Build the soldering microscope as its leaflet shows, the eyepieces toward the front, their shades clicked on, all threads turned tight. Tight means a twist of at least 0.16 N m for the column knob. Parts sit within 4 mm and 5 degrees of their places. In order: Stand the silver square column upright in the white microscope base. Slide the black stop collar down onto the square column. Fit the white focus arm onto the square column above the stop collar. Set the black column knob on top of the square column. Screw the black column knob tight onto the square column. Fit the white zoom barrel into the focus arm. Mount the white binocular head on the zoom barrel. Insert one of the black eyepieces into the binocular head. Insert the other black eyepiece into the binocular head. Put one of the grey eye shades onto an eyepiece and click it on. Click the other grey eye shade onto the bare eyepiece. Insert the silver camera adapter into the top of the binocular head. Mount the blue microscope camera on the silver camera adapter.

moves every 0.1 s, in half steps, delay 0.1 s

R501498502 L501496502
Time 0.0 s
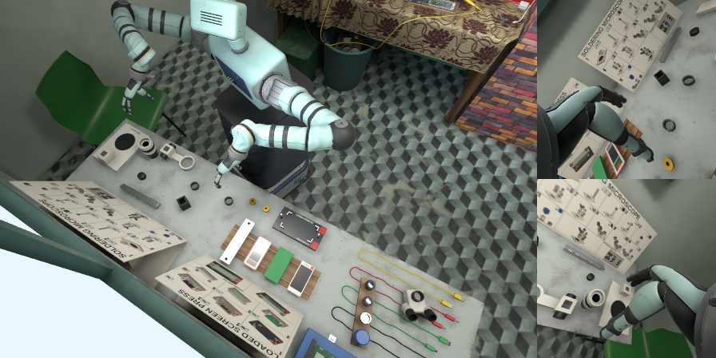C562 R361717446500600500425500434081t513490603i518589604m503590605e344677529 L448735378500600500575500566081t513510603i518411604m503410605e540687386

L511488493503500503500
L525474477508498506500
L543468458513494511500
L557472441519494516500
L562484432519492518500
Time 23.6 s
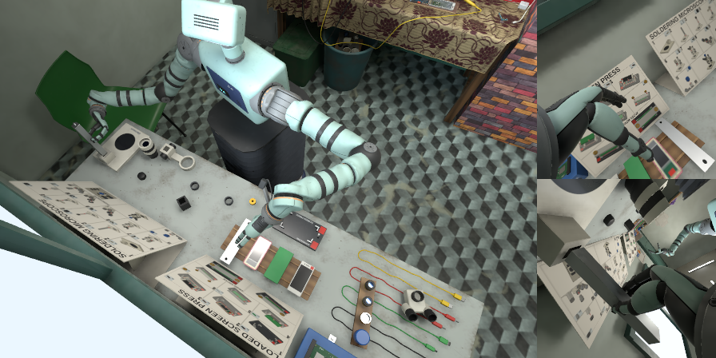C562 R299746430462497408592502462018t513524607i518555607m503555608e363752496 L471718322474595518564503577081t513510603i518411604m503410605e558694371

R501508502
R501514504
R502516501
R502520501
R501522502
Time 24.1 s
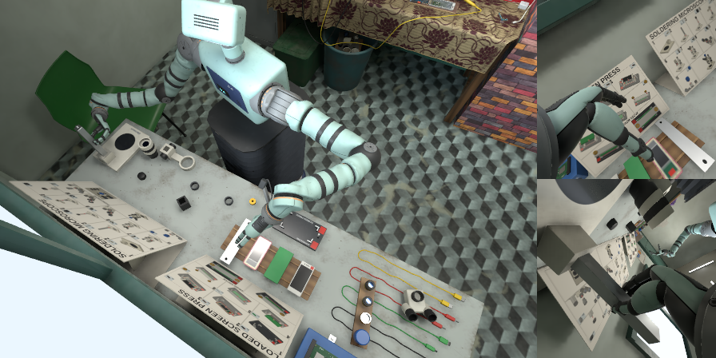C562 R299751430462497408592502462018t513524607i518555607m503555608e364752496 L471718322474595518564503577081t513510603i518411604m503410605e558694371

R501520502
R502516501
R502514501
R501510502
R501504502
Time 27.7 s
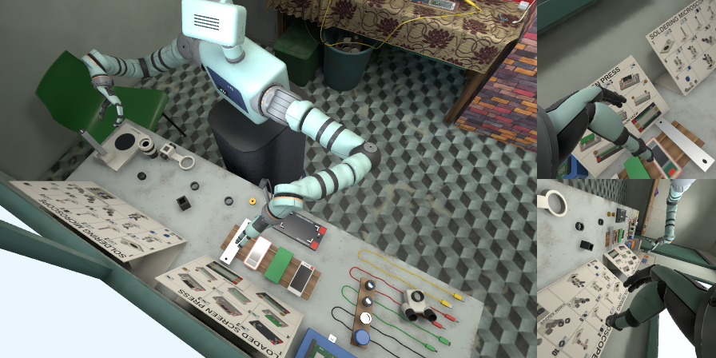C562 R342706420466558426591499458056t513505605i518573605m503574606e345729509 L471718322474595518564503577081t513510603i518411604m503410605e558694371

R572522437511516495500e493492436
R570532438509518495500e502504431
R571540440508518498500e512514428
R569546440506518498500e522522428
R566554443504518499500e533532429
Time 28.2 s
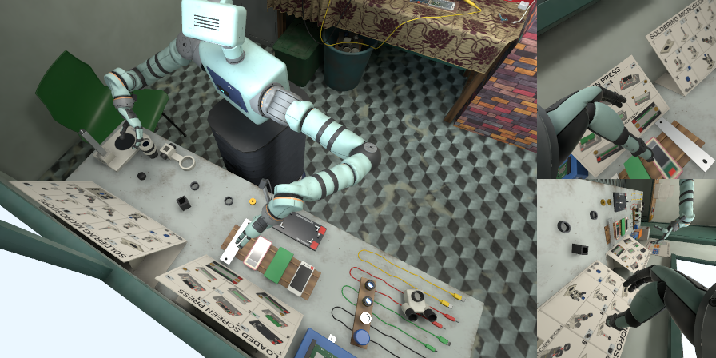C562 R363715401456568442581503442056t513505605i518573605m503574606e344727491 L471718322474595518564503577081t513510603i518411604m503410605e558694371

R564560446503520497500e543540435
R559564451501520498500e551546443
R556568454500520500500e557550452
R552572455500520500500e562552461
R551574457498518499500e562550469
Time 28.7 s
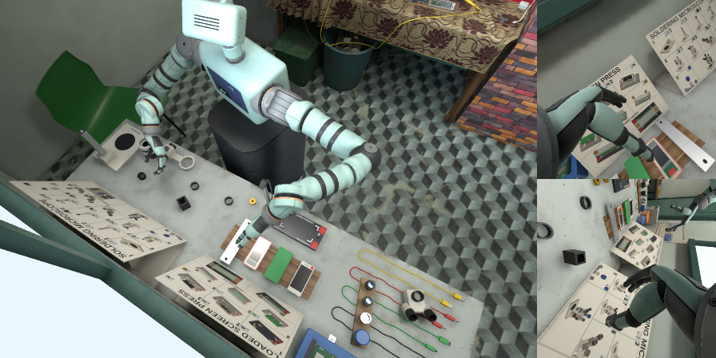C562 R378730387448571452570503429056t513505605i518573605m503574606e356738475 L471718322474595518564503577081t513510603i518411604m503410605e558694371

R548578462498518499500e561546480
R543582466498518499500
R538578471496516499500
R531574477496512501500
R521564484498508501500
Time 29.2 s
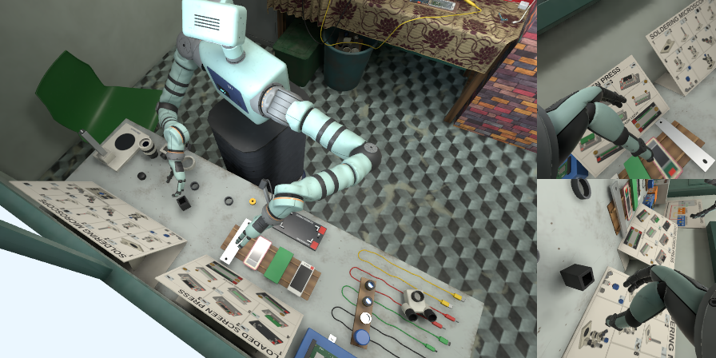C562 R392755375441572462555501417056t513505605i518573605m503574606e372750469 L471718322474595518564503577081t513510603i518411604m503410605e558694371

R514552490498506501500
R509536495498504501500
R502524499
R501512502
hold
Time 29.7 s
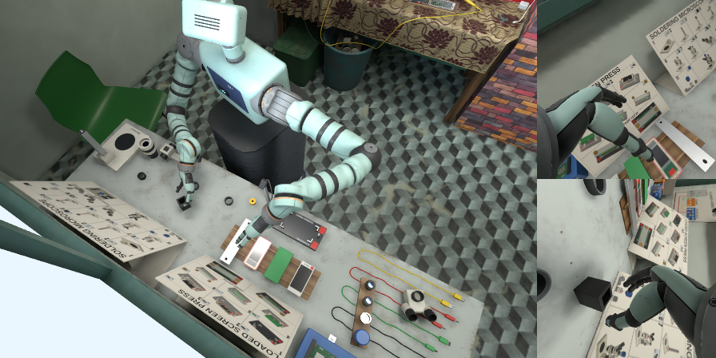C562 R395768372439571464551500414056t513505605i518573605m503574606e378754470 L471718322474595518564503577081t513510603i518411604m503410605e558694371

R501498502
hold
hold
R499506502
R499518502
R499524502
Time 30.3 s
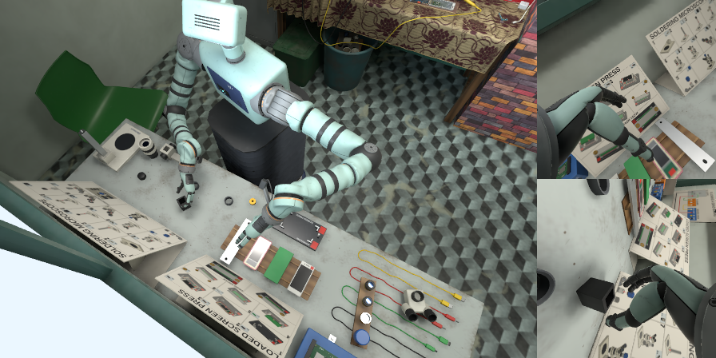C562 R395769372439571464551500414056t513505605i518573605m503574606e378754471 L471718322474595518564503577081t513510603i518411604m503410605e558694371

R499528502
R499526502
R499522502
R501514502
R501508502
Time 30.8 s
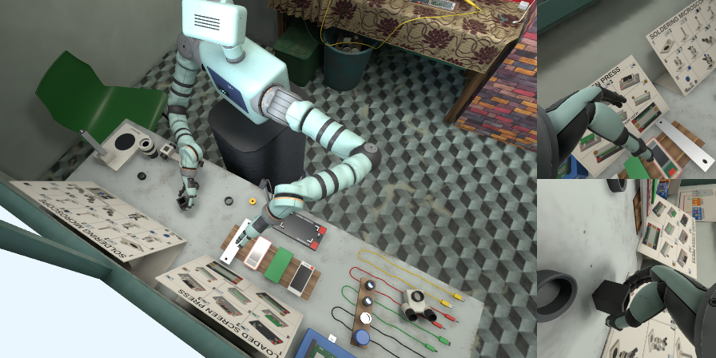C562 R395777372439571464551500414056t513505605i518573605m503574606e378755473 L471718322474595518564503577081t513510603i518411604m503410605e558694371

hold
R501498504
hold
hold
Rt501507500i500494500m500494500
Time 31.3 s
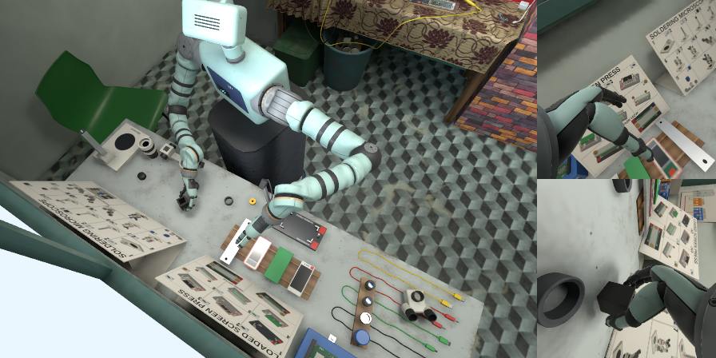C562 R395779372439571464551500414056t513505605i518573605m503574606e379756473 L471718322474595518564503577081t513510603i518411604m503410605e558694371

Rt502520500i500484500m500485500
Rm500485499
hold
Rt501514499i500491499m500492499
Rt502522496i500489498m500488497
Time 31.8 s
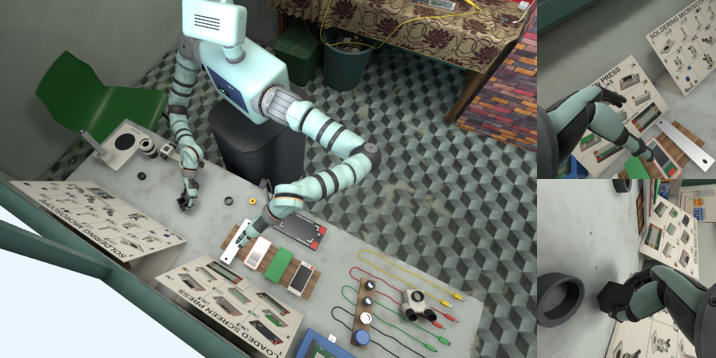C562 R395779372439571464551500414034t514516606i518563606m503563606e379756473 L471718322474595518564503577081t513510603i518411604m503410605e558694371

Rt503528494
Rt502530493m500488497
Rt502532492
Rt502532491m501488497
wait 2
R499474502
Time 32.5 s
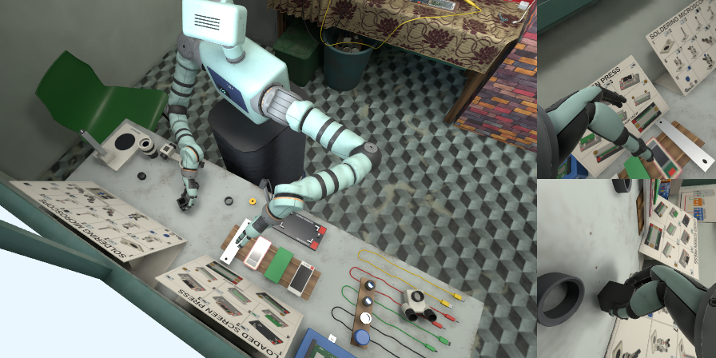C562 R395779372439571464551500414032t514519607i518564606m503563607e379756473 L471718322474595518564503577081t513510603i518411604m503410605e558694371

R495446503
R477428514502498499500
R456422528504496499500e454474506
R439424537504494499500
R428430540503492497500
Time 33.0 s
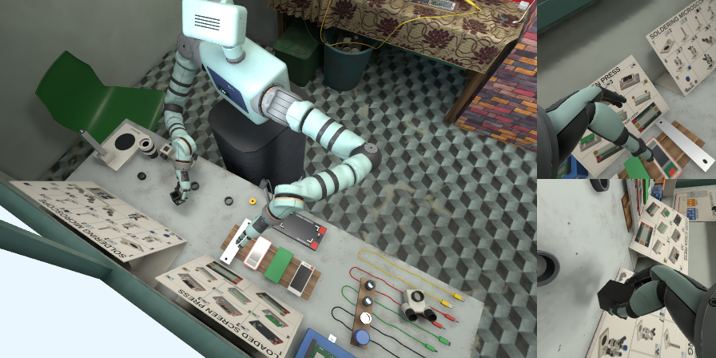C562 R390765375440572464552501415032t516520607i518564606m503564607e373752473 L471718322474595518564503577081t513510603i518411604m503410605e558694371

R423436543505492497500
R421440546506492498500
R421444546504492499500
R419446546504490499500
R415446547504490499500
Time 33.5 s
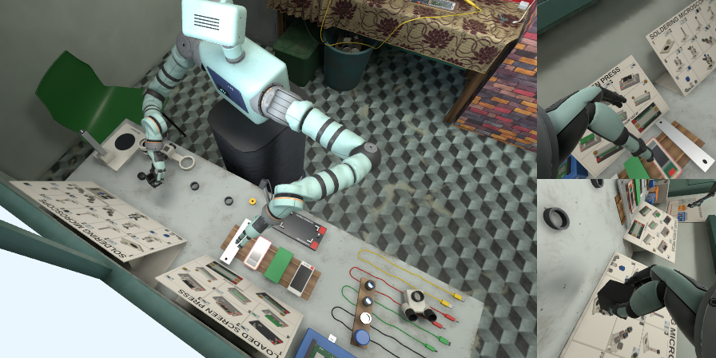C562 R372750385444574463559503419032t516520607i518564606m503564607e355741484 L471718322474595518564503577081t513510603i518411604m503410605e558694371

R416446549501490498500
R416448549501490498500e464452557
R416450549502490499500
R416452549500488500500
R418452549498488501500
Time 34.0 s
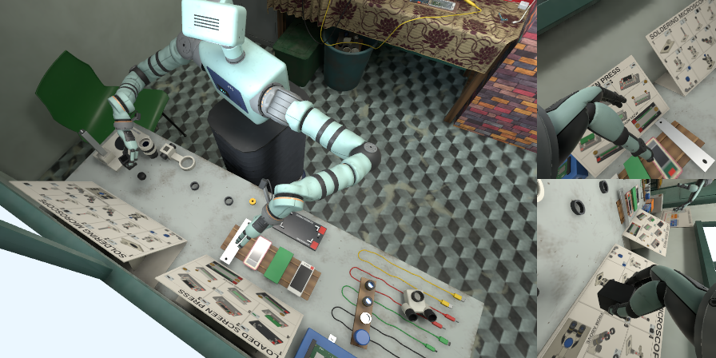C562 R347735399450576459567504426032t516520607i518564606m503564607e344727500 L471718322474595518564503577081t513510603i518411604m503410605e558694371

R416452551498488501500
R417454553498488501500e493472535
R419456553498488501500e497478526
R419458553496486501500
R419460553497486503500
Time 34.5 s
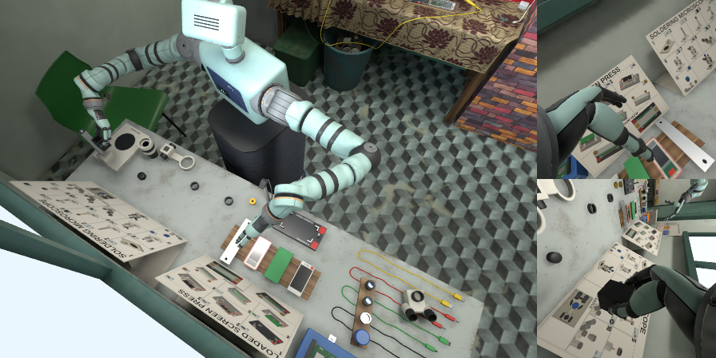C562 R326724412455575452575503434032t516520607i518565606m503564607e341717512 L471718322474595518564503577081t513510603i518411604m503410605e558694371

R421462554495486503500
R427468551495488503500
R436478546497490503500
R453496535497492503500
R471514522499496502500
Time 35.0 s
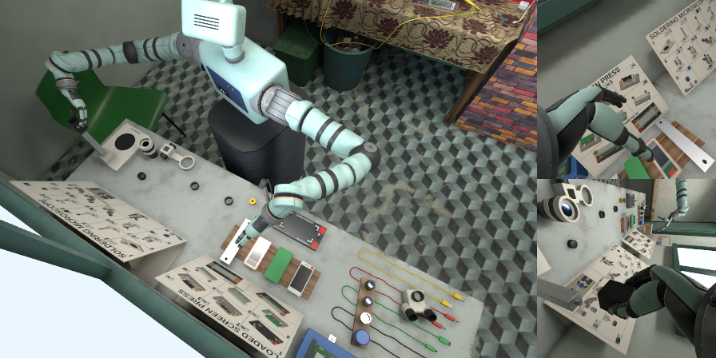C562 R305714426461572442584502445032t516520607i518565606m503564607e339710515 L471718322474595518564503577081t513510603i518411604m503410605e558694371

R487522512
R497520505500500500500
R501512502
R502504501
hold
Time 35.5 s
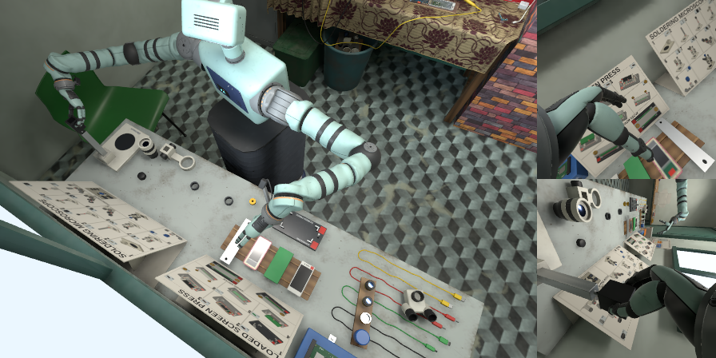C562 R299718430462570440585501448032t516520607i518565606m503564607e340713515 L471718322474595518564503577081t513510603i518411604m503410605e558694371

hold
hold
R499510502500496506500
R498522501501492510500
R498516501500494506500
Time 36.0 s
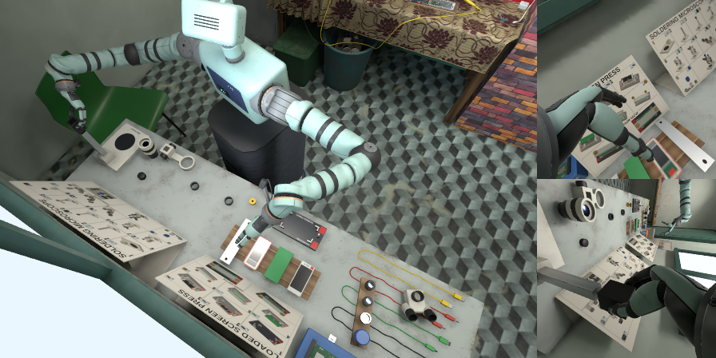C562 R299720430462570439586503449032t516520607i518565606m503564607e340714515 L471718322474595518564503577081t513510603i518411604m503410605e558694371

R501506502501496502500
R503500503501498502500
hold
R501496502
hold
hold
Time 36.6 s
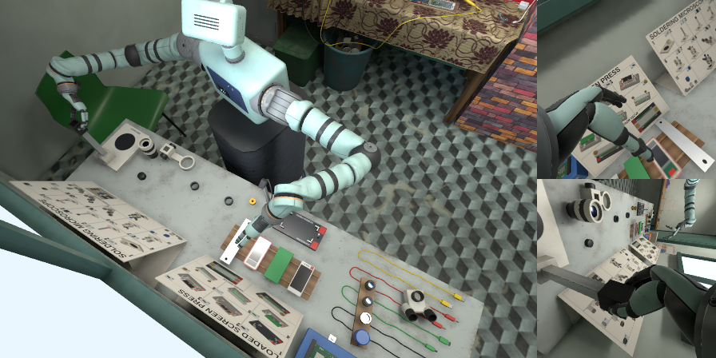C562 R298722430461569438588506452032t516520607i518565606m503564607e340715514 L471718322474595518564503577081t513510603i518411604m503410605e558694371

R501498502500502500500
R500500500
R502504501498502499500
R502508501
R501508502
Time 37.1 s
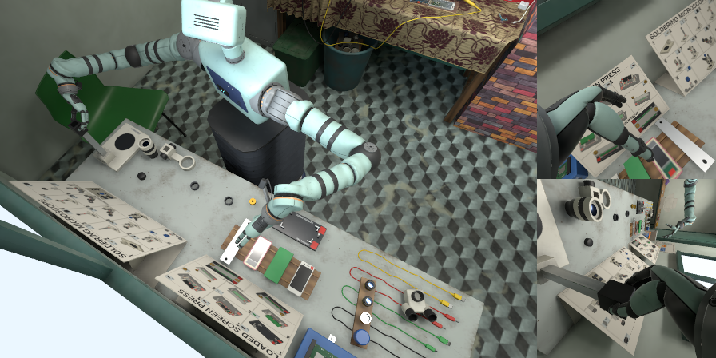C562 R298724429461568438587505451032t516520607i518565606m503564607e341716514 L471718322474595518564503577081t513510603i518411604m503410605e558694371

R501504502
hold
R502498501
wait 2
R501502502
R501510502500498500500
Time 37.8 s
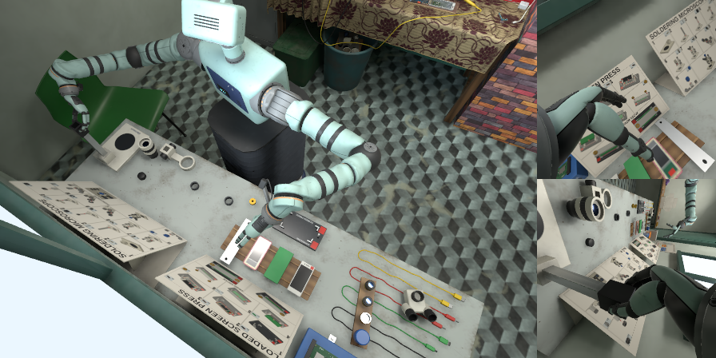C562 R298725429461568438587505451032t516520607i518565606m503564607e341717514 L471718322474595518564503577081t513510603i518411604m503410605e558694371

R502516501
R502520501
R501526502
R501532502
R503544503
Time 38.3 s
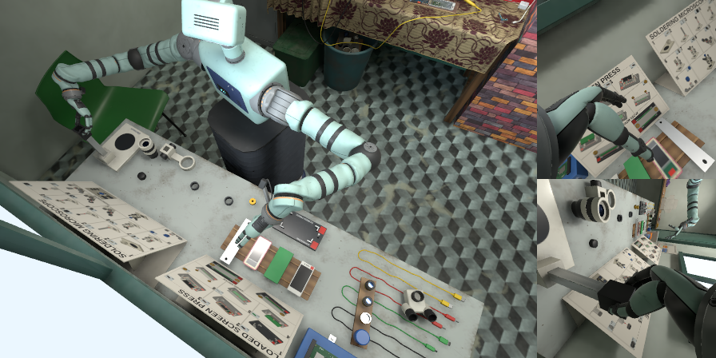C562 R298731429462568438587505452032t516520607i518565606m503564607e342720514 L471718322474595518564503577081t513510603i518411604m503410605e558694371

R503556503
R501558502
R501560502
R502560501
R502558501
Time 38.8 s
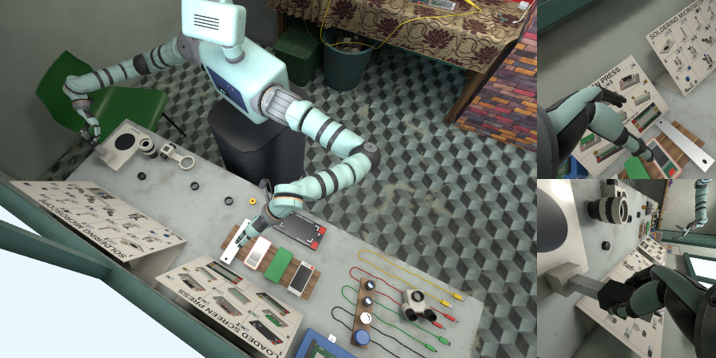C562 R298747429462568438587505452032t516520607i518565606m503564607e346728514 L471718322474595518564503577081t513510603i518411604m503410605e558694371

R502552501
R502546501
R501534502
R502520501
R502512501
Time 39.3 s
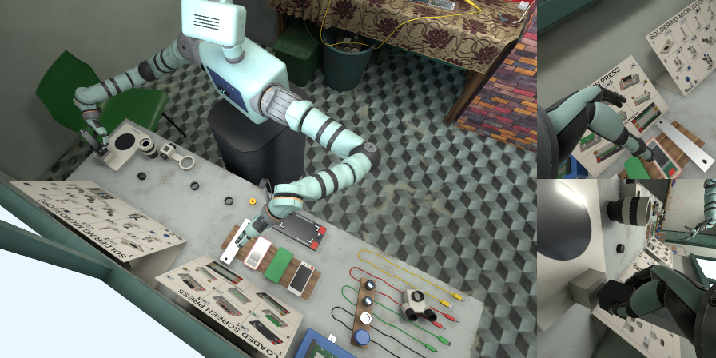C562 R298761429462568438587505452032t516520607i518565606m503564607e349734512 L471718322474595518564503577081t513510603i518411604m503410605e558694371

R502510501
hold
R501500502
hold
hold
Rt497505498i500490498m500490497
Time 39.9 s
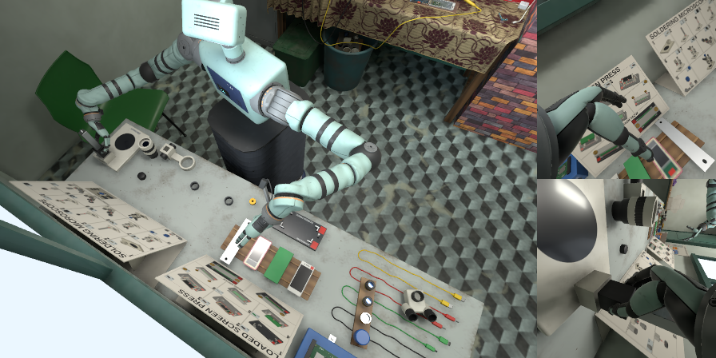C562 R298764429461568438587505452032t516520607i518565606m503564607e350735511 L471718322474595518564503577081t513510603i518411604m503410605e558694371

Rt499502500i500497500m500496500
R501498502t501500500i500501500m500501500
Rt501501500i500503500m500502500
Rt501500500i500503500m500503500
Rt500499500i500503500m500503500
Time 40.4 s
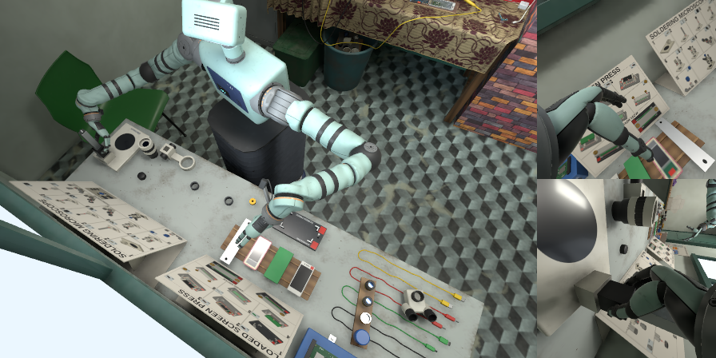C562 R298764429462568438587505452036t516517607i518566606m503565607e350735511 L471718322474595518564503577081t513510603i518411604m503410605e558694371

Rt499495499i500505500m500505499
Rt498490498i500508500m500508499
Rt497488498i500511499m500510498
Rt498492498i499507499m500506499
Rt498496499i499502499m500501499
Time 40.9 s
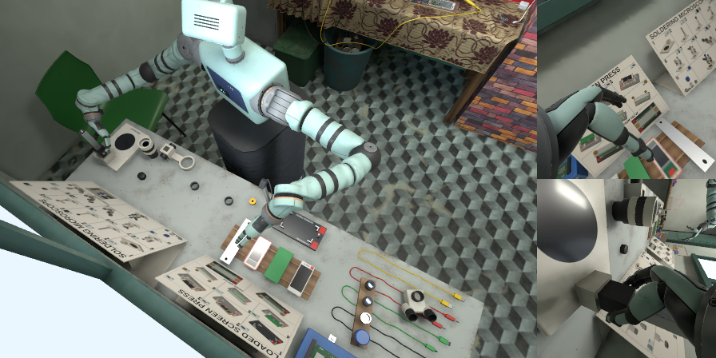C562 R298764429462568438587505452056t514507605i518576606m503575606e350735511 L471718322474595518564503577081t513510603i518411604m503410605e558694371

R501496502t499500500i500498500m500497500
Ri500496500
R503494503i500496500
R506490507
R508484514
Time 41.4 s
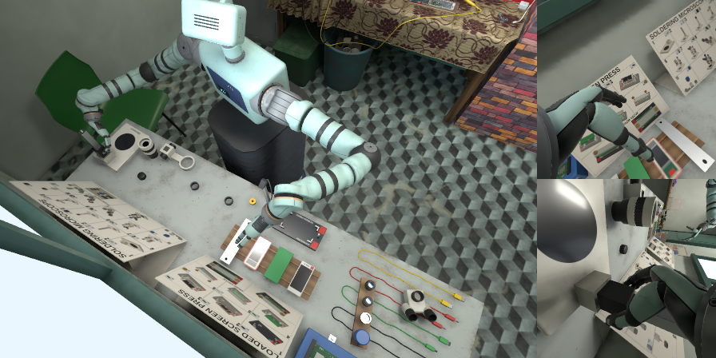C562 R299763430462568438587505452055t513506605i518574605m503573606e350735512 L471718322474595518564503577081t513510603i518411604m503410605e558694371

R511480520
R514474521
R516472523
R527466522499496502500
R541458516497492505500
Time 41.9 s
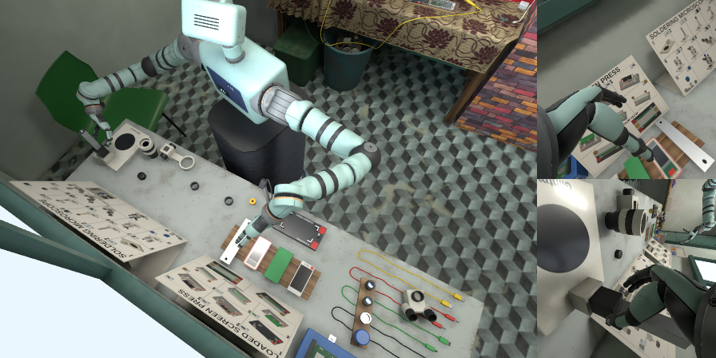C562 R303757435461568438587506452054t513506605i518573605m503573606e351734519 L471718322474595518564503577081t513510603i518411604m503410605e558694371

R560454501494484510500
R578454483494476516500
R587458471494472518500
R591466461497470519500
R590474457497470521500
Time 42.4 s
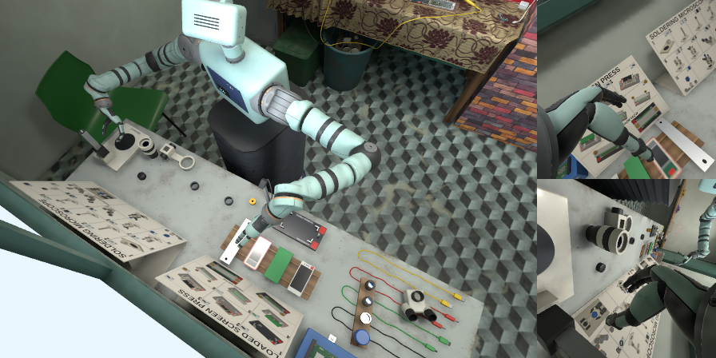C562 R320746432464561430593515466054t513506605i518573605m503573606e353733526 L471718322474595518564503577081t513510603i518411604m503410605e558694371

R588478458500470523500
R584482459502470522500
R582488457504470522500
R578492460506472523500e485498450
R573496464511472524500e484494446
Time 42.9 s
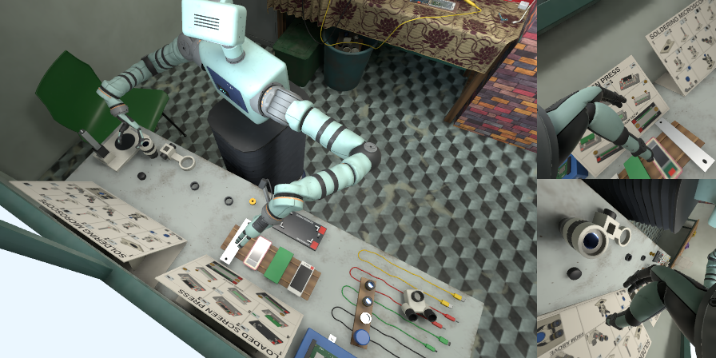C562 R346741418473556421592538495054t513506605i518573605m503573606e350733519 L471718322474595518564503577081t513510603i518411604m503410605e558694371

R570502469514474521500
R568504474516476521500
R561508480520476520500
R554512484524478519500
R549516489527480516500
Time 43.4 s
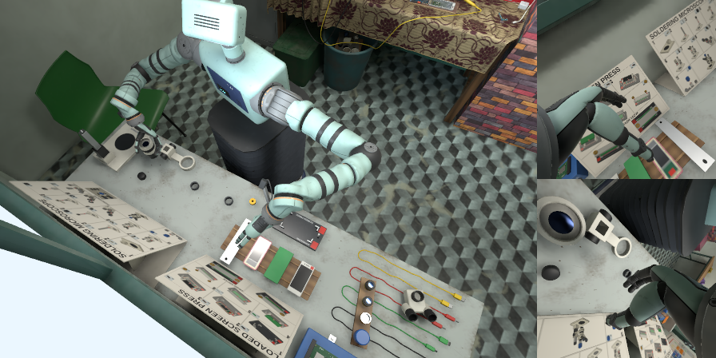C562 R363743411478562424582554521054t513506605i518573605m503573606e345728503 L471718322474595518564503577081t513510603i518411604m503410605e558694371

R544518494528480513500
R535520501530482511500
R529520507531484506500
R524522514532484504500
R519526518534484503500
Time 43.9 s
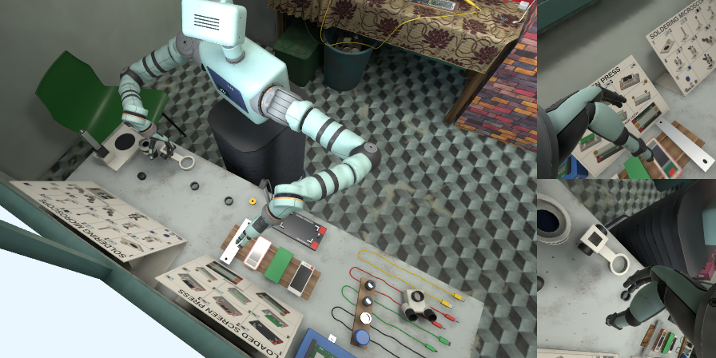C562 R375751410483580443568552552054t513506605i518573605m503573606e342720487 L471718322474595518564503577081t513510603i518411604m503410605e558694371

R514526521533484501500
R509526525533486499500
R503528528534488497500
R501528533534488495500
R496530538533488493500
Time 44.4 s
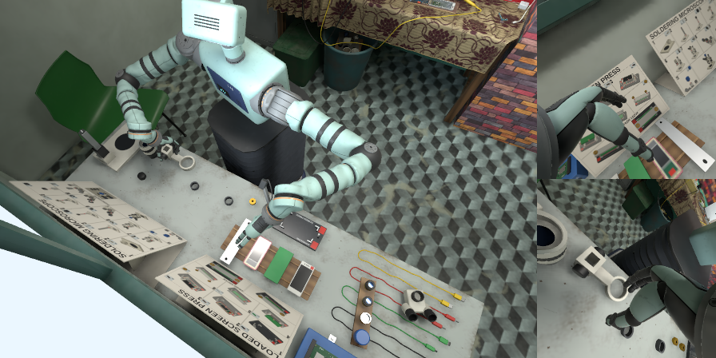C562 R378760417490595470559530575054t513506605i518573605m503573606e342714477 L471718322474595518564503577081t513510603i518411604m503410605e558694371

R492530539533488491500
R490530540531488492500
R489528538527490493500
R493522527517494493500
R494514518509498495500
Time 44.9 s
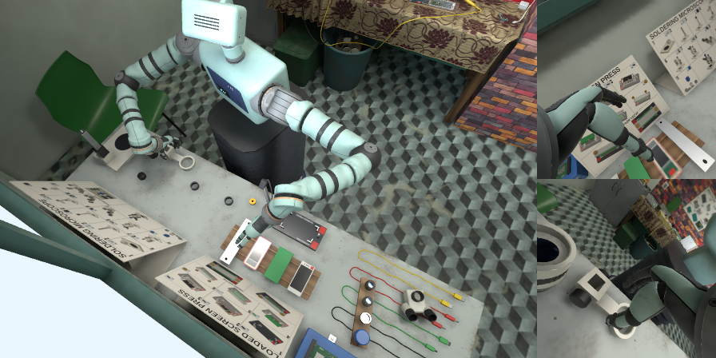C562 R376769428499600497551503586054t513506605i518573605m503573606e343713474 L471718322474595518564503577081t513510603i518411604m503410605e558694371

R497508511
hold
hold
hold
R499510502t500503500i500496500m500496500e506516498
R499524504e508526500
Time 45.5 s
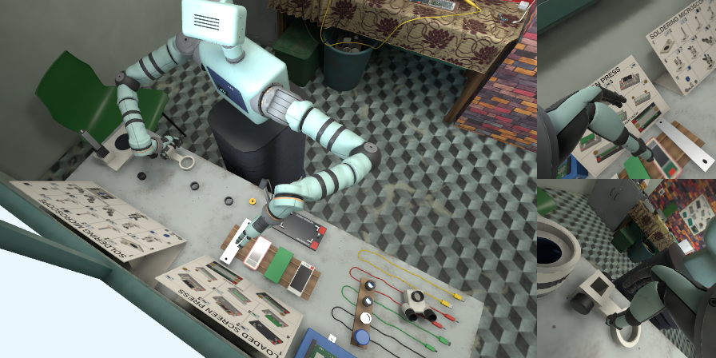C562 R375770429501600499551500586054t513506605i518573605m503573606e343714475 L471718322474595518564503577081t513510603i518411604m503410605e558694371

R499532504501500502500e510528499
R499534502t500502499i500498500
R501534502t500511499i500492500m500496499
R501528504t500501500i500499500m500499500
R501520504i500501500m500501500
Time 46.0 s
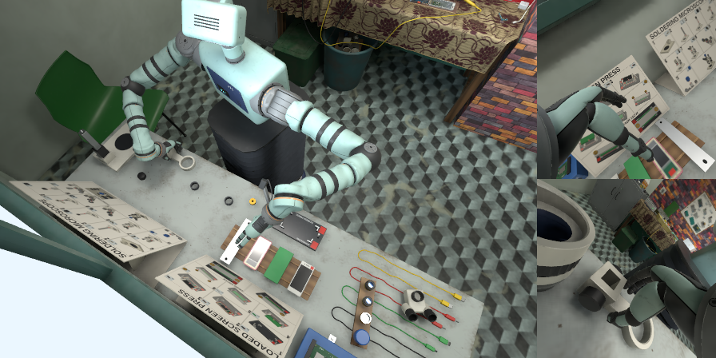C562 R375780430500600500551500586044t513511604i518567605m503568605e345721475 L471718322474595518564503577081t513510603i518411604m503410605e558694371

R501512502m500502500
hold
hold
hold
Rt501513500i500487500m500487500
Rt502519500i501488501m500488501
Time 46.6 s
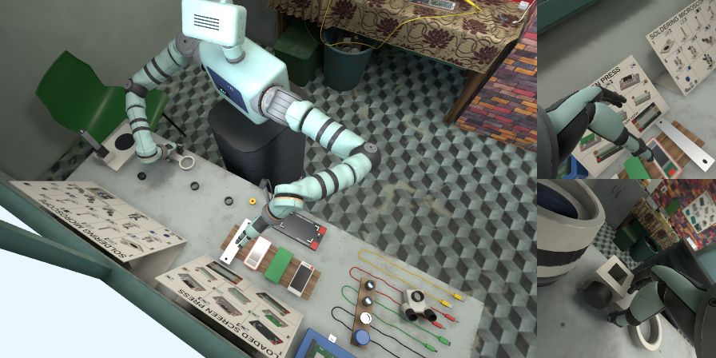C562 R375783430500600500551500586046t513510605i518568605m503569605e346724475 L471718322474595518564503577081t513510603i518411604m503410605e558694371

Ri500488501m500487501
Ri500488499m501489499
Rt501517497i499485497m501486497
R499500502t502525494i499484497m501485496
Rt502531491i499486497
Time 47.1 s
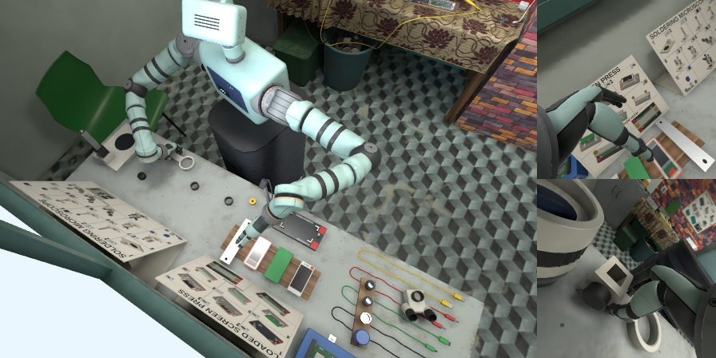C562 R375783430500600500551500586025t514519606i518557607m503557607e346723475 L471718322474595518564503577081t513510603i518411604m503410605e558694371

Rt501532491
Rt500532490
Rt500533490
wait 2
R501488504
R501474504
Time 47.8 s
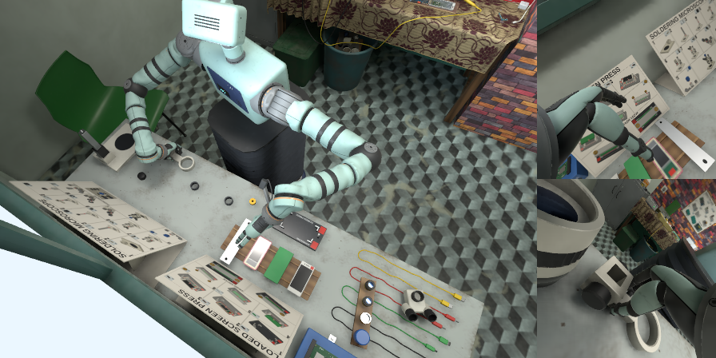C562 R375783430500600500551500586024t514521607i518557607m504557608e346723475 L471718322474595518564503577081t513510603i518411604m503410605e558694371

R502456501
R508438498498502501500
R525430493495512503500
R547430491491520506500
R567434497492528508500
